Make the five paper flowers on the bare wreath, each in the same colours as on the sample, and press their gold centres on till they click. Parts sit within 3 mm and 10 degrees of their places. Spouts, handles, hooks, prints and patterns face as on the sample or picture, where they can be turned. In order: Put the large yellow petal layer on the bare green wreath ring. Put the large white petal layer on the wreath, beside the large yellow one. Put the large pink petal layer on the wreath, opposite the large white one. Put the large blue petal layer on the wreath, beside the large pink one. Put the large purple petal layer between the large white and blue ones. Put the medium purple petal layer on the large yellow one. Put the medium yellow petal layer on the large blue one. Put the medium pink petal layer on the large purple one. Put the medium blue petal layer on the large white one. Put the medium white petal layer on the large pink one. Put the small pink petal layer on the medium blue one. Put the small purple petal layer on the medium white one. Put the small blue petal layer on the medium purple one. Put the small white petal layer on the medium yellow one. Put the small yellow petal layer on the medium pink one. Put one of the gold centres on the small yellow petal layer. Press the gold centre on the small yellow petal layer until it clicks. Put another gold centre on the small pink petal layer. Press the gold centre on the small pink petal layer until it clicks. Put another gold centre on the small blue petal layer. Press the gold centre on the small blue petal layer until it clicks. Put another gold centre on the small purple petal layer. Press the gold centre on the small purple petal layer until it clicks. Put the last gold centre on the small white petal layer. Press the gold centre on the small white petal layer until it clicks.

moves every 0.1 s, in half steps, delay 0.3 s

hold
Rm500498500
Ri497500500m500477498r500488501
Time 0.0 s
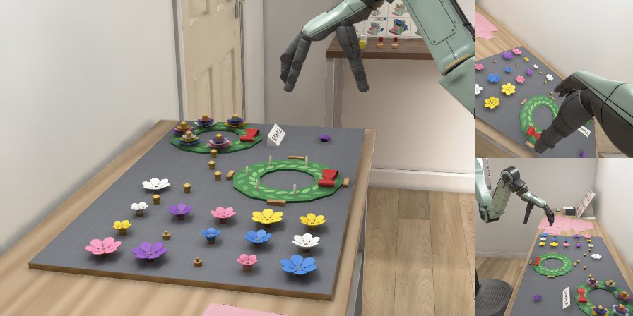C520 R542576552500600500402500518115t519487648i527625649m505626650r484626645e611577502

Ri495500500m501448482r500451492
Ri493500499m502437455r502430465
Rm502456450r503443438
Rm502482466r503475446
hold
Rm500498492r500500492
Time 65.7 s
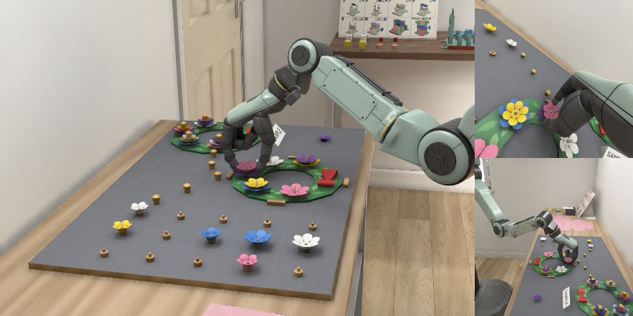C520 R504624575496600501404496529023t520526648i520583650m508553587r487548577e592597513

R500486500t500498500i500502500
R501474498t500498500
R502464487t499495500i499507500m500500501r500500501
R502460470t499493500i499509500m500500502r500500502
R503472441500502500500t500495500
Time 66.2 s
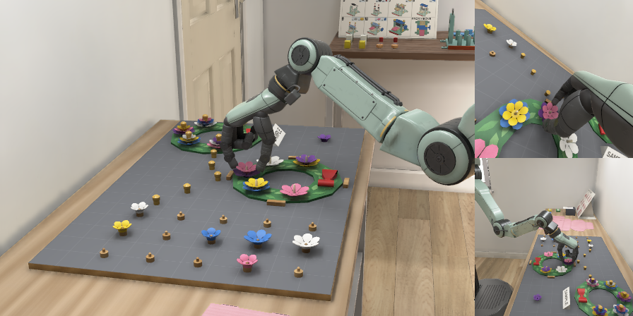C520 R503623576496600501404496529024t520525648i520584650m508553587r487548577e592597513

R503488419i500504500
R505498406501502498500
R505500402501504498500
R506502400498504499500
R506502400
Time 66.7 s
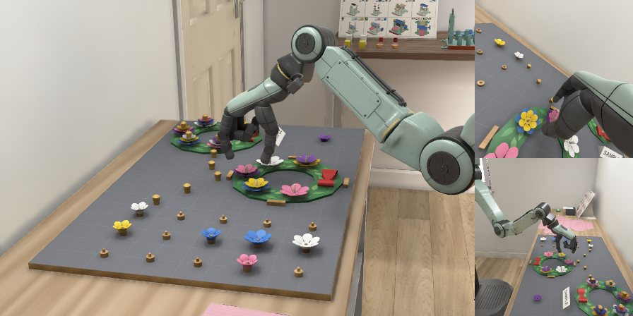C520 R504615564496600501405496530036t520518648i519593650m508552589r486548579e593601508

R505500402498502499500
R505500402498504499500
R505502402
R506502400499502497500
R505500402
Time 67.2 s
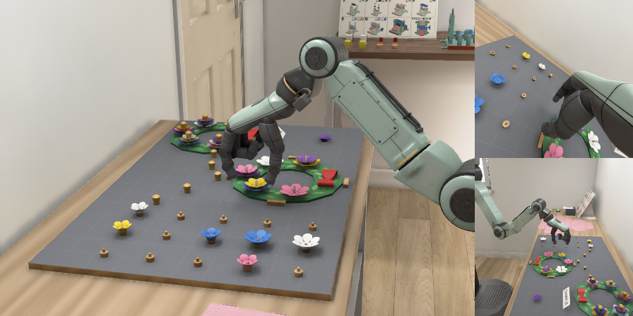C520 R506615536496600502406496533036t520518648i520594650m508552589r486548579e597610492

R505502406500504500500
R506510418
R503516432498502499500
R502524456
R501528480
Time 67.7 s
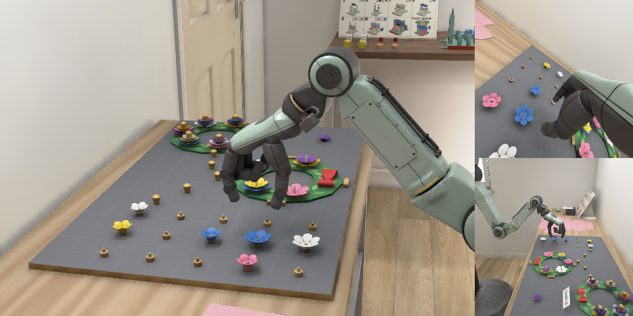C520 R507616509497600502407496537036t520518648i520594650m508552589r486548579e601615479

R501520494
hold
hold
hold
R499510502500502500500t500504500i500497500
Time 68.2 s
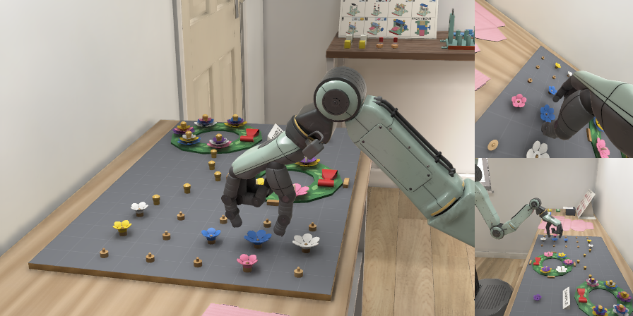C520 R508621499497600502407497538036t520518648i520594650m508552589r486548579e605617473

R499522502t500506500i500495500
R498524499i500495500
R498520499t500504500i500495500
Rt500503500i500495500
Rt500503500i500495500
Rt500503500i500495500
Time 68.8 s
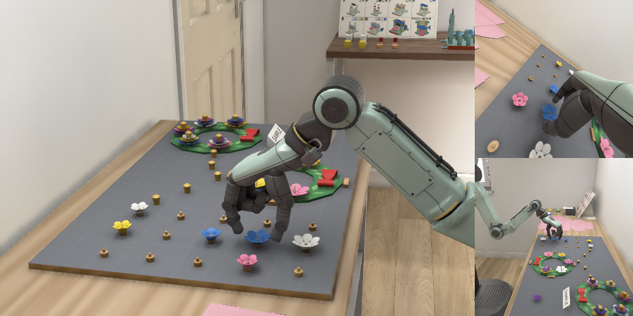C520 R507625499497600501408497538029t520523648i520590650m508552589r486548579e607618473

Rt499503500i500495500
R500500500t500499500i500499500
hold
Rt501500500m500500499r500500499
R502498501t500502500i500498500
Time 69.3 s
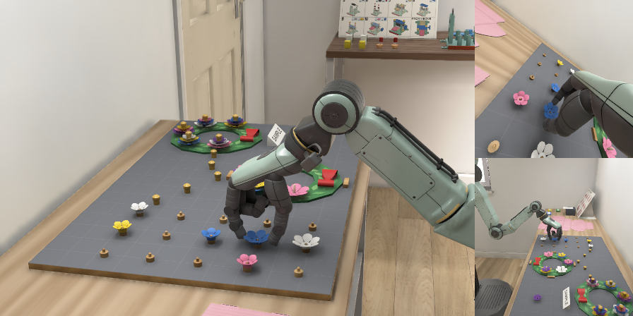C520 R507626499497600501408497538023t520526649i520584650m508552589r486548579e608618473

R501496503
R499492502m500500499r500500499
R500488500
R500478500
R501466503
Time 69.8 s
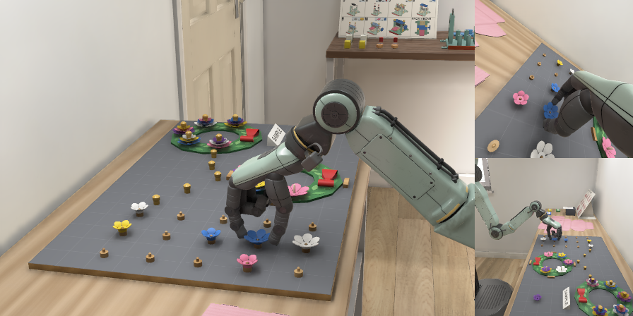C520 R508626499497600501408497538023t520526649i520584650m508552588r486548578e608618473

R504458520500498500500
R503456542500496500500
R506470568500494500500
R509488589500492500500
R510498599500490500500
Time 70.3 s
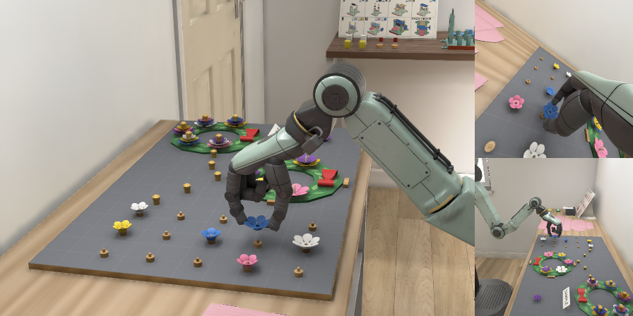C520 R508618501497600502407496538023t520526649i520583650m508552587r487548578e604616475

R509498598500490500500
R510500599500492500500
R510500599500492500500
R510500599500492500500
R509498598502492501500
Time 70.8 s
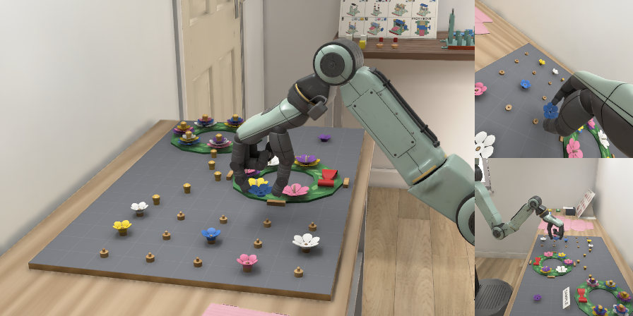C520 R510614524497600501405497530023t520526649i520583650m508552587r487548578e600613487

R509498598502492501500
R510500599502492501500
R510500599502492501500
R510500599500492500500
R509500598500490500500
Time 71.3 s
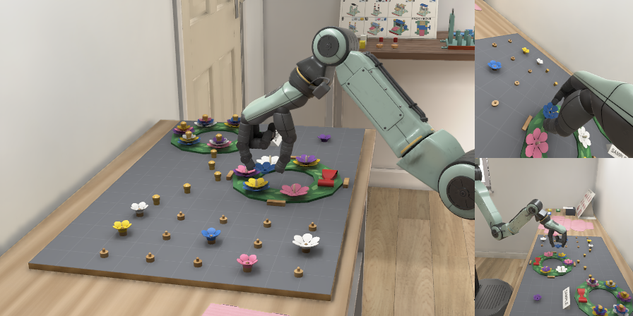C520 R513614552497600500402497522023t520526649i520583650m508552587r487548578e598606502

R508500596502492501500
R509504585502492501500
R508510569502492501500
R504520545
R503526521502498501500
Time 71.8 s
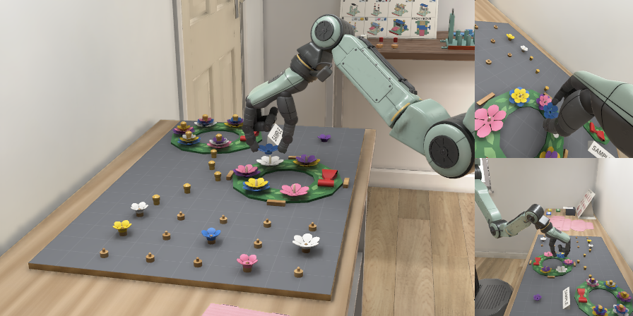C520 R515615579497600500401497513023t520526649i520583650m508552587r487548578e596595520

R501518507
hold
hold
hold
hold
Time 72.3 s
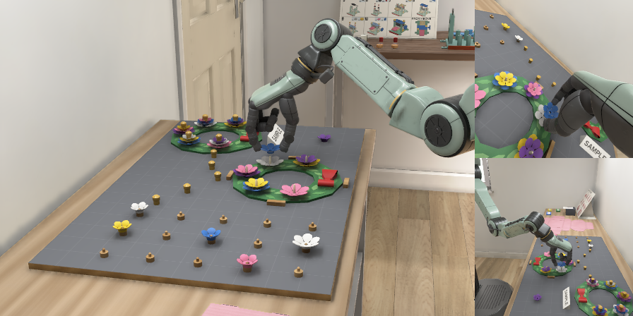C520 R517619591497600500400497509023t520526649i520583650m508552587r487548578e596590526

R498504499
R498508499
R501510498
R501512498
R500514500
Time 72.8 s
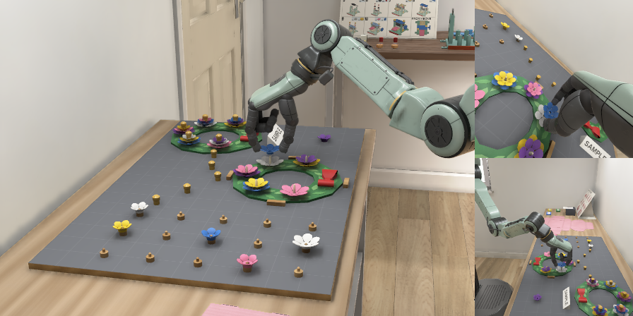C520 R516620590496600500400496509023t520526649i520583650m508552587r487548578e596590526

R500516500
R500510500
R500504500
hold
hold
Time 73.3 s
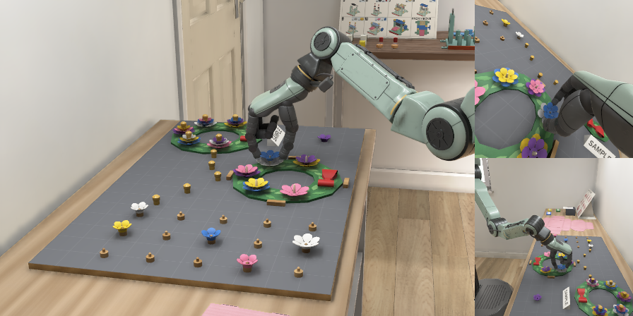C520 R516624590496600500400496509023t520526649i520583650m508552587r487548578e597591525

hold
R500502500t500501500i500499500
Rt500499500i500501500
R501498498
R501484498t500498500i500501500
R500472496i500502500
R503464481t500495500i499506500m500500501r500500501
R504462462500502500500t500492500i499509500m500500502
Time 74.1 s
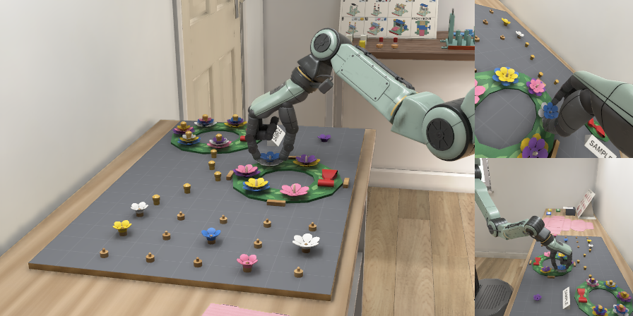C520 R516624590496600500400496509024t520526649i520584650m508552587r487548578e597591525

R507474432500504500500i499508499r500500502
R510490409500504500500t500497500
R512500396498504499500
R511500394498504499500
R513500394498504499500
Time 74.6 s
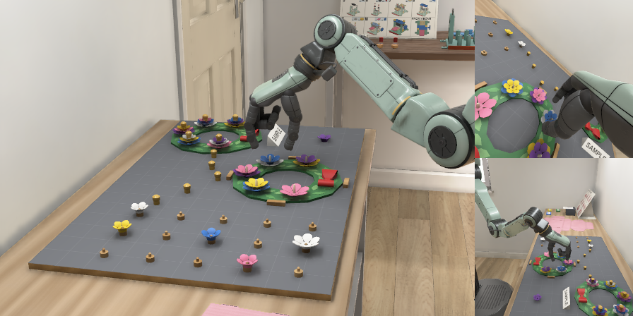C520 R517615582496600501401496511035t519518649i519593650m508552589r486548579e598595521

R514502393
R512502392499502497500
R511502394499504497500
R511502394496504498500
R511500394498504499500
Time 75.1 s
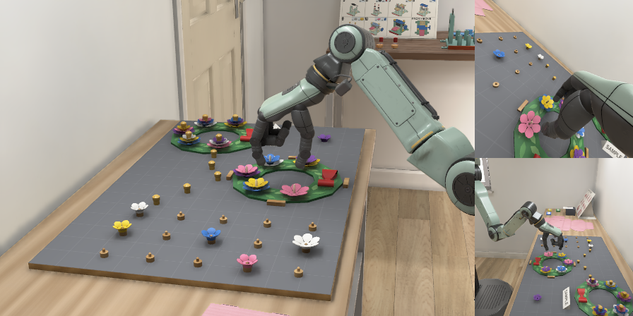C520 R521615553496600501401495514037t519518649i519595650m508552589r486548580e603609502

R513500394498504499500
R513502394498504499500
R513502394498504499500
R511502398498504499500
R511508407
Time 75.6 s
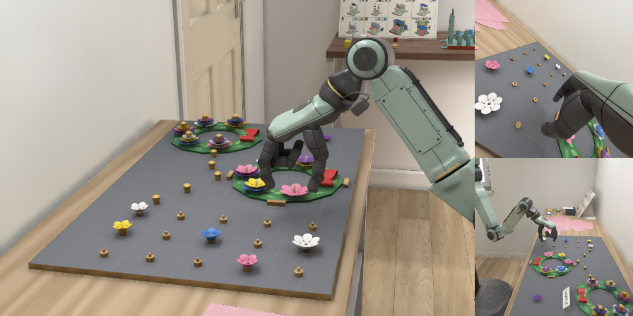C520 R524615523496600501402496519037t519518649i519595650m508552589r486548580e609617486

R507516423498502499500
R505524451498502499500
R504528475
R503520490
hold
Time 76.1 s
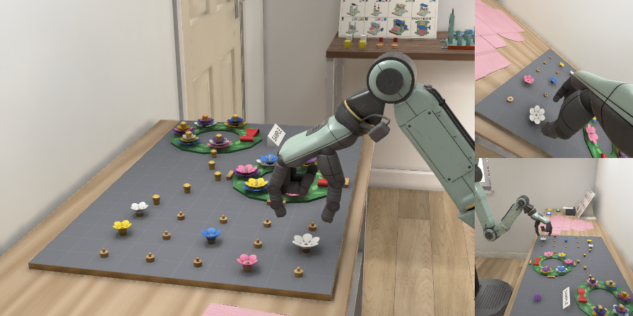C520 R527617497497600501403496522037t519518649i519595650m508552589r486548580e617621473

hold
hold
R497512501500502500500t500505500i500497500
R495524502t500506500i500495500
R497524501t500506500
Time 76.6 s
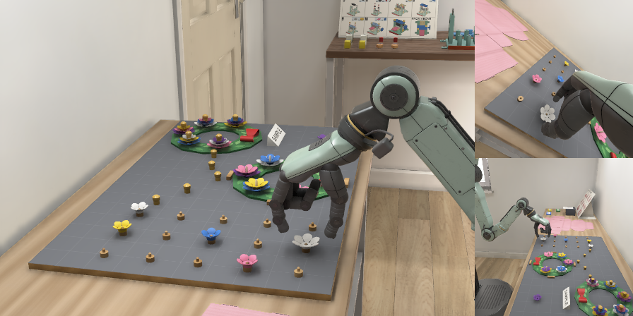C520 R528621494497600501403497523037t519518649i519595650m508552589r486548580e621622471

R499518502t500504500i500496500
R500510500t500503500i500496500
R500504500t500503500i500496500
Rt500504500i500496500
Rt500499500i500496500
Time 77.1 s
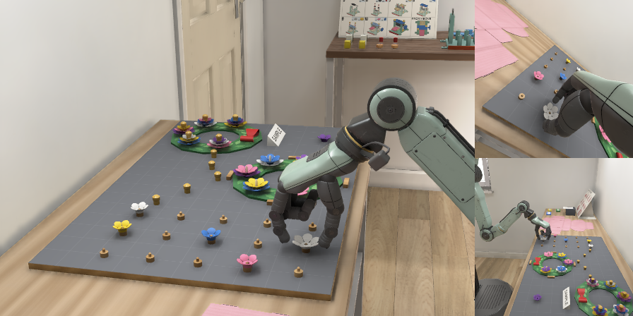C520 R527626494497600501403497523027t519525649i519589650m508552589r486548580e624622470

Ri500496500
Ri500496500
Ri500496500
Ri500496500
R500498500t500502500i500499500
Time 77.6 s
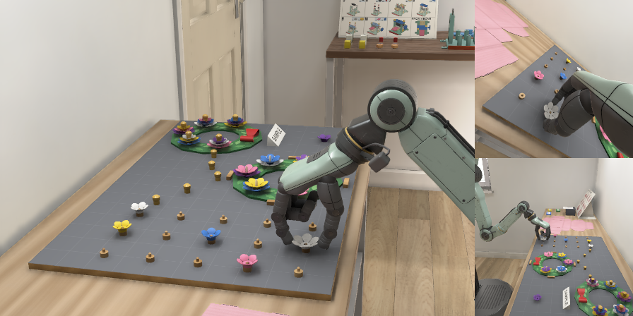C520 R527626494497600501403497523024t519525649i520584650m508552589r486548580e624622470

R500496500m500500499r500500499
R500492500i500501500
R500486500r500500498
R500478500t500502500i500498500m500500499
R501468503
R500458518500506500500
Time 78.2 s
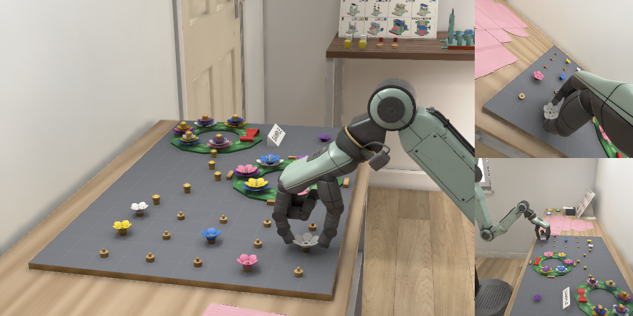C520 R527625494497600501403497523023t519525649i520583650m508552589r486548579e624622470

R500456536500512500500
R500468563500516500500
R498486584500520500500
R500496594500524500500
R501498597502524501500
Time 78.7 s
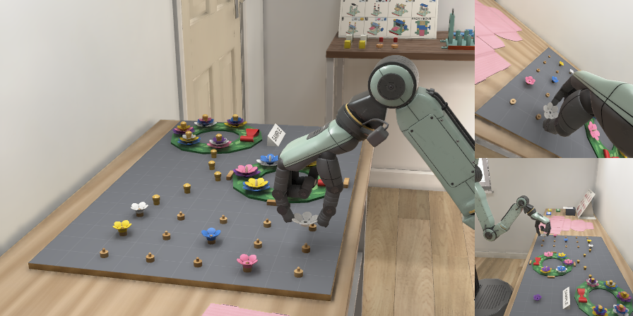C520 R527616498497600501404496528023t519526649i520582650m508552588r487548578e617620473

R499500596502524501500
R499500596503524499500
R500500594503524499500
R499502591502524501500
R498508580502522501500
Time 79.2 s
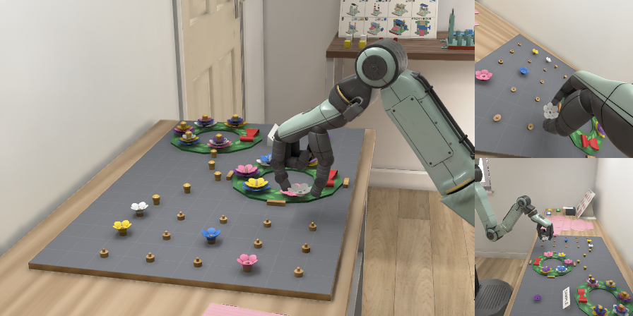C520 R527614523496600501412496548023t519526649i520582650m508552588r487548578e611618481

R500514567502522501500
R499522542502516501500
R500526518502510501500
R500518504
hold
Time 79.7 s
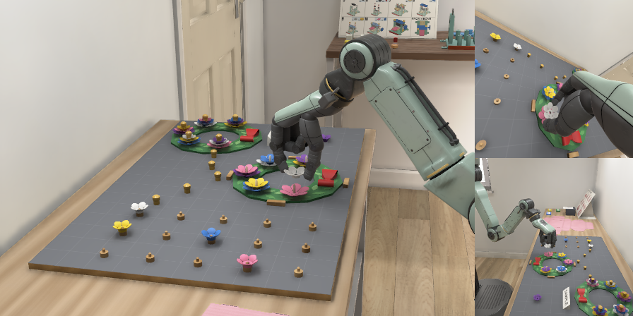C520 R527616547497600502425497566023t519526649i520582650m508552588r487548578e607615490

hold
hold
R497504501
R496508500
R496512500
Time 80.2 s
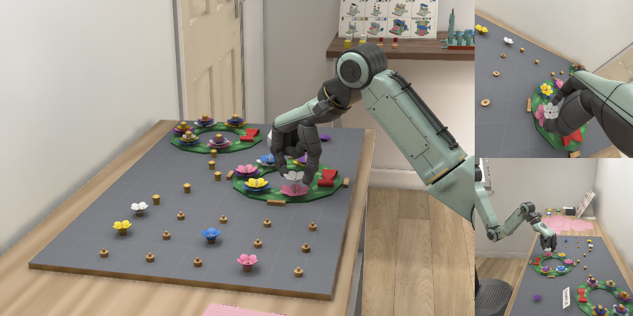C520 R527619549497600503428496569023t519526649i520582650m508552588r487548578e608615489

R498512499
R500514500
R502514501
R500510500
hold
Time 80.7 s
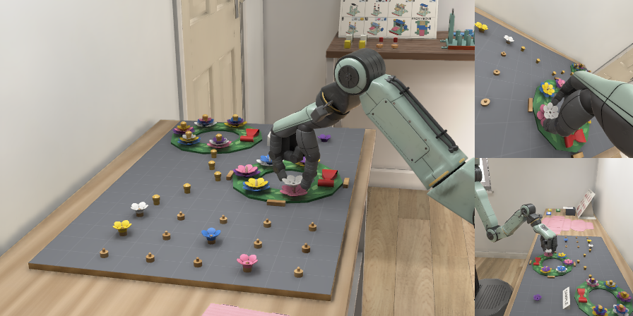C520 R526622549497600503428496569023t519526649i520582650m508552588r487548578e609616488

hold
hold
Rt500501500i500499500
R500502500t501500500i500499500
Rt500499500i500501500
R500498500
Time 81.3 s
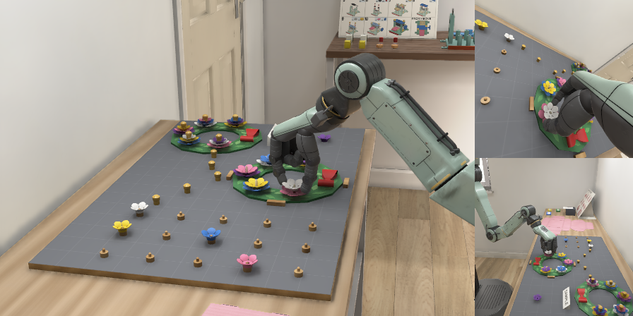C520 R526624549497600503428496569023t519526649i520582650m508552588r487548578e610616487

R500486500t500498500i500502500
R499472497
R496462482500494500500t500495500i499507500m500500501r500500501
R488460462501486498500t500497500
R477474435499476497500t500499500m500500501r500500501
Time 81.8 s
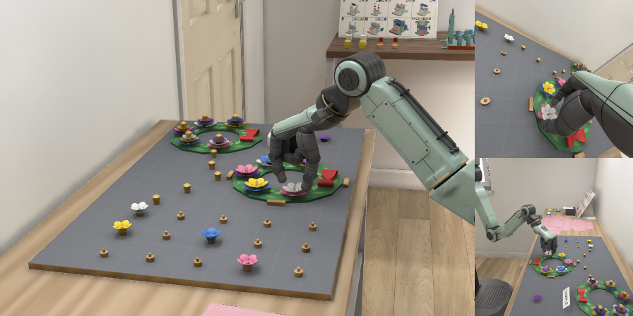C520 R526622549497600503428496569025t519524649i520584650m508552588r487548578e610616488

R470488413498468499500t500501500m500500501r500500501
R468498403500466500500t500502500
R468500399500464500500r500500501
R466500398498464499500
R465500400497464501500
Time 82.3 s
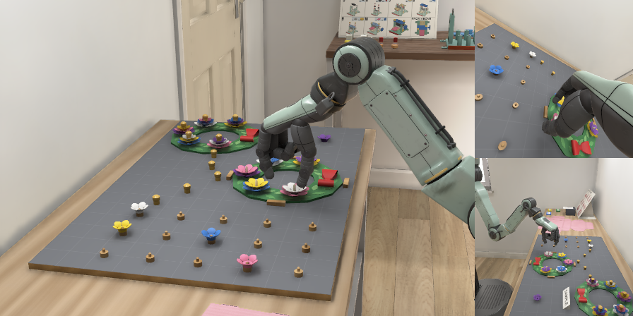C520 R521615533497600502415496553031t519522649i519590650m508552589r486548579e606615486

R465500400497464501500
R465500400497464501500
R465500400498464499500
R465502400498466499500
R469508410497466501500
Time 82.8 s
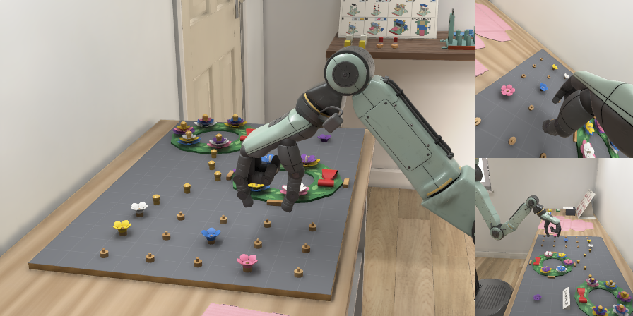C520 R511615505497600501402497521030t519523649i519590650m508552589r486548580e604616479

R474514427499468502500
R484522452499476502500
R492530476497486501500
R497520492497494501500
hold
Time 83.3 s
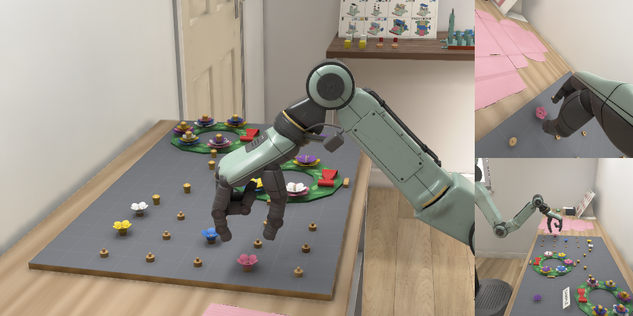C520 R503617481497600501401497489030t519523649i519590650m508552589r486548580e600615474

R499500502
R499500502500500500500
R499502502t500503500i500496500
R499512502t500506500i500493500
R499524502i501493500
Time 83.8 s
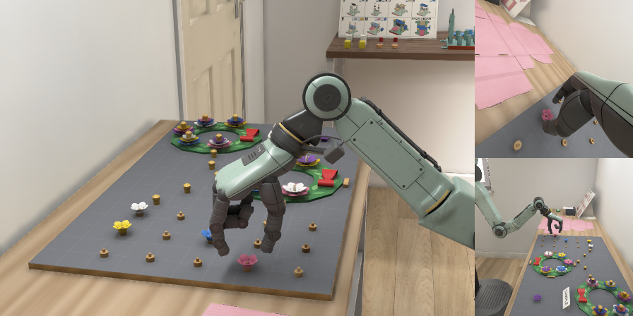C520 R502621479497600499401497485030t519523649i519590650m508552589r486548580e601615473

R499524502t500505500i501492500
R500518500t500505500i501493500
R500510500t500505500i501493500
Rt500501500i501493500
Rt500502499i500497499
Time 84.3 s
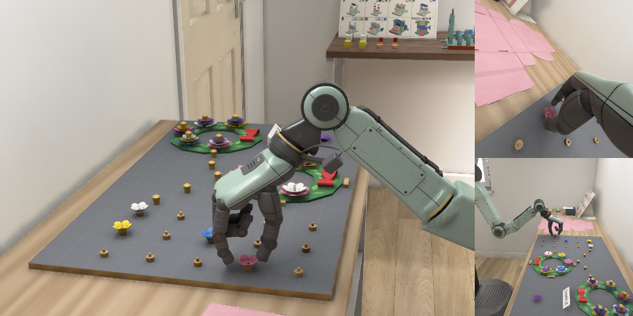C520 R502625479497600499401497485018t520529649i520581651m508552589r486548580e603616473

R500502500m500500499r500500499
Rr500500498
Rm500500498
hold
R500498500
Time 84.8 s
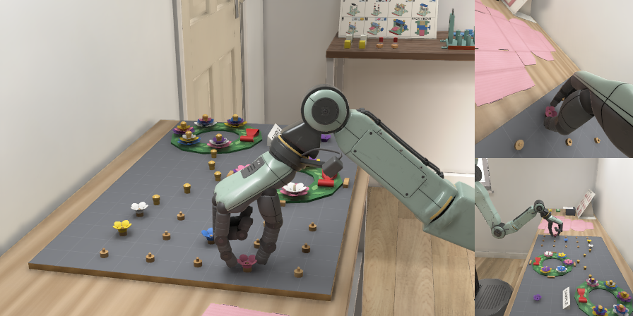C520 R502626479497600499401497485016t519530649i521577650m508552589r486548579e604616473

R500496500
R500492500
R500488500
R500476500
R500462504
R502454523500502500500
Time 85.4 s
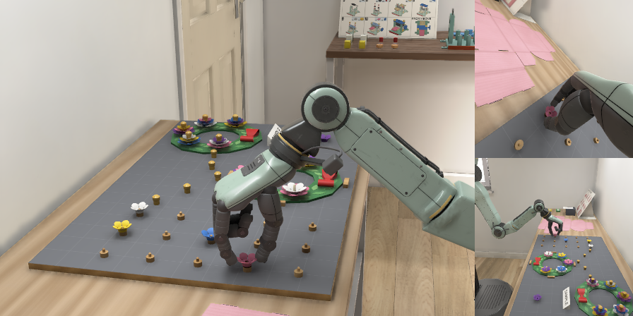C520 R502625479497600499401497485016t519530649i521578650m508553587r487548578e603616473

R504456549500504500500
R509472576500504500500
R511490598500504500500
R512498605500506500500
R511500606500506500500
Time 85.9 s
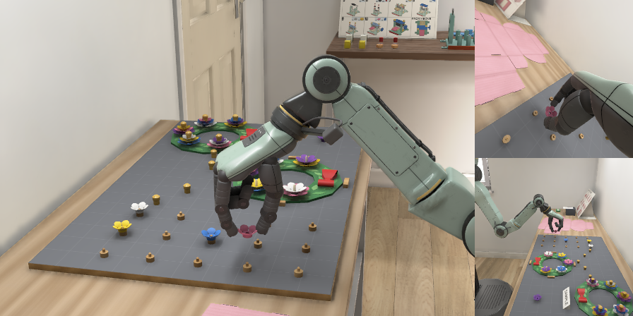C520 R503615487496600500401496487016t519530649i521578650m508553587r487548578e598614476

R514500606501506498500
R514500606501506498500
R512500605502506501500
R511500606502508501500
R512500605502508501500
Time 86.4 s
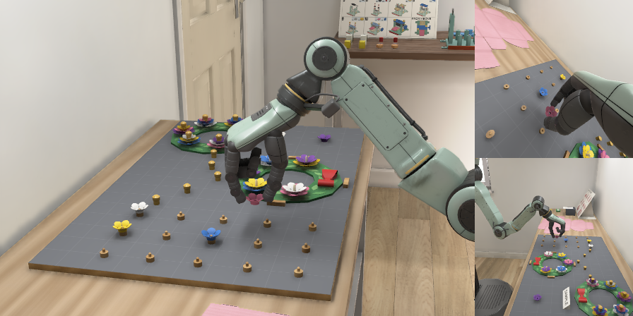C520 R507614516497600499400497492016t519530649i521578650m508553587r487548578e597611488

R512498605502506501500
R512500605500506500500
R512500605500506500500
R511498606503506499500
R512498605503506499500
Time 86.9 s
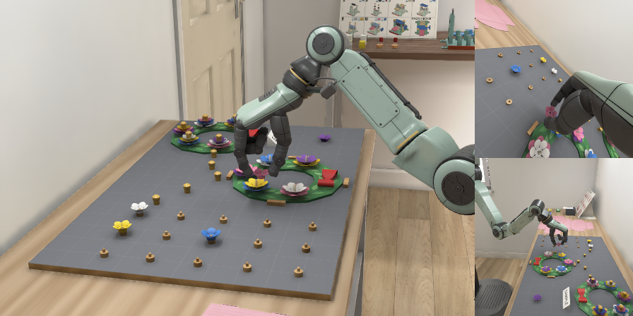C520 R510614546496600500400496498016t519530649i521578650m508553587r487548578e596606502

R512500605502506501500
R513500603502508501500
R511504593502508501500
R509510576502506501500
R506520550
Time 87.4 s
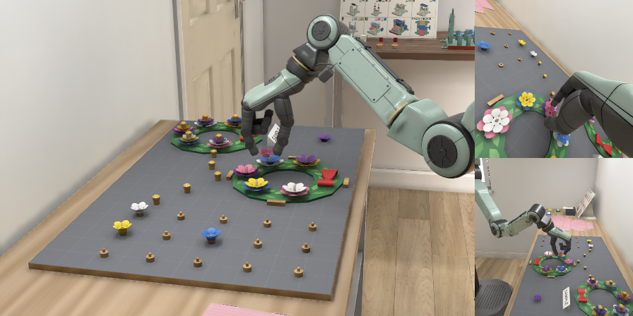C520 R514614575497600499400497504016t519530649i521578650m508553587r487548578e595596518

R503526526502502501500
R500518509
hold
hold
hold
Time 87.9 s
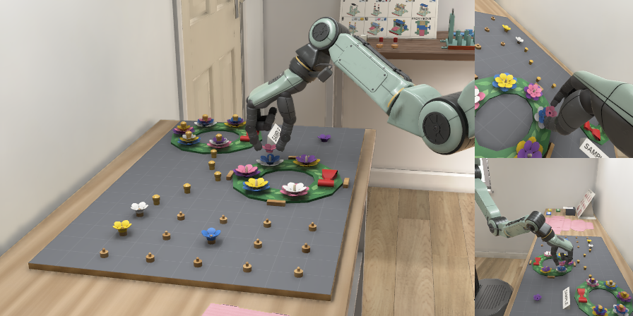C520 R516619590497600499400497507016t519530649i521578650m508553587r487548578e596589527

hold
R501506498
R503510499500502500500
R503512499
R500510500
R500510500
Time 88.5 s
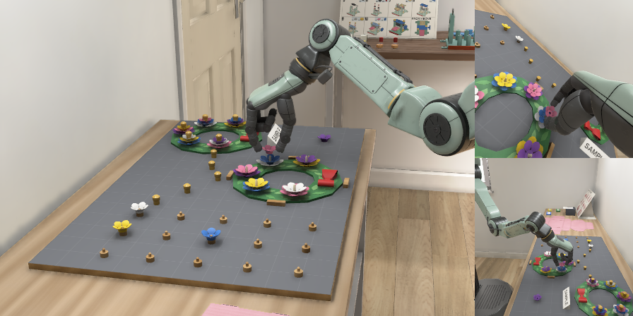C520 R516620590496600500400496508016t519530649i521578650m508553587r487548578e596590526

R500508500
hold
hold
hold
Rt500501500i500499500
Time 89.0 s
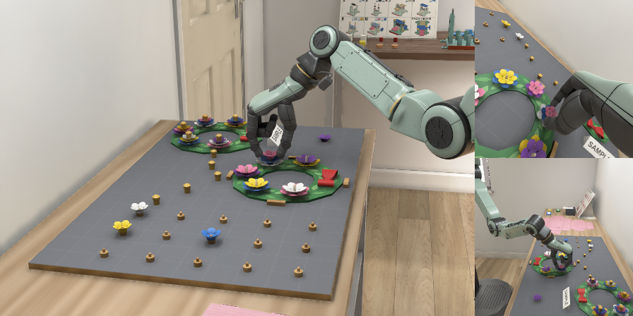C520 R516623590496600500400496508016t519530649i521578650m508553587r487548578e597591526

R500502500t500499500i500499500
Ri500501500
R500498500t500499500
R500490500t500499500i500502500
R500484500
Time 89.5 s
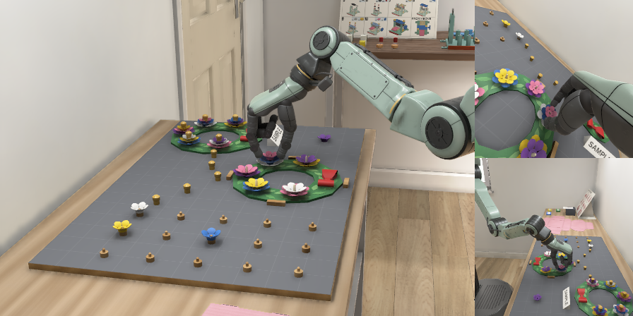C520 R516623590496600500400496508017t519529649i521578650m508553587r487548578e597591526

R503478504500506500500t500495500i499505500
R507472508500512500500t500492500i499510500m500500501r500500501
R517472520500522500500m500500502
R527480531500532500500t500497500r500500501
R535490542500536500500t500501500r500500501
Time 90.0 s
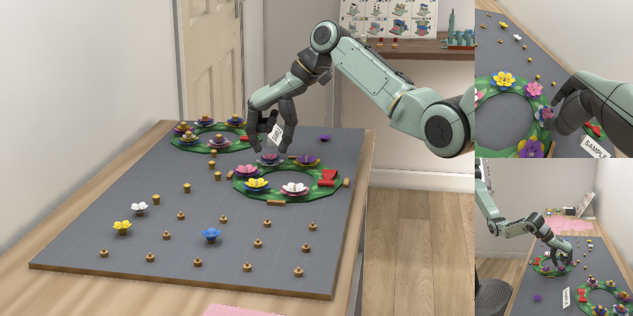C520 R516619591496600500401496512022t519526649i520582650m508553587r487548578e596590526

R540496549501536498500
R545498554501536498500
R545500554500536500500
R545500554502536501500
R545500556503536499500
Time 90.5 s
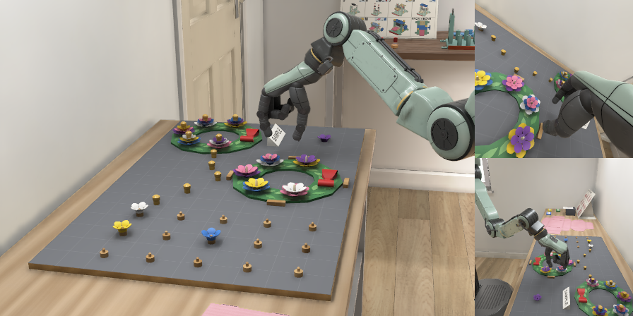C520 R525615602497600501409497541029t519523649i520589650m508552589r486548579e599592526

R544500556501536498500
R545498554500536500500
R546500555503536499500
R545502554503536499500
R540506549501536498500
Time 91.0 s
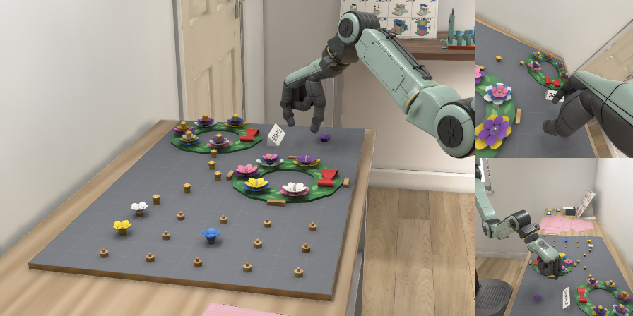C520 R538615617497600502429497570029t519523649i520589650m508552589r486548579e603592529

R536512545501536498500
R526520533501534498500
R518526522502532501500
R508526511502524501500
R503522504501514498500
